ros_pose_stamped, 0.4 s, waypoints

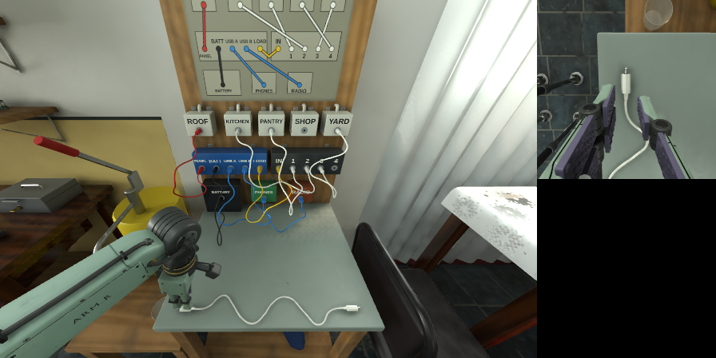R 470 213 81, 0 18 -98, 100 0 0, 24. Base. Head 0 33. Camera 245 0 578, 84 0 -54, 0 -100 0
pose: {position: {x: 0.4703, y: 0.2135, z: 0.0807}, orientation: {x: -0.704, y: -0.704, z: -0.062, w: 0.062}}
gripper: {position: 0.0239}
base: {forward: 0.0000, left: 0.0000, turn_left: 0.000}
head: {pan: 0.000, tilt: 0.570}

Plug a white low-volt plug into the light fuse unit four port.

pose: {position: {x: 0.4694, y: 0.2153, z: 0.0216}, orientation: {x: -0.702, y: -0.707, z: -0.062, w: 0.062}}
head: {pan: 0.001, tilt: 0.570}
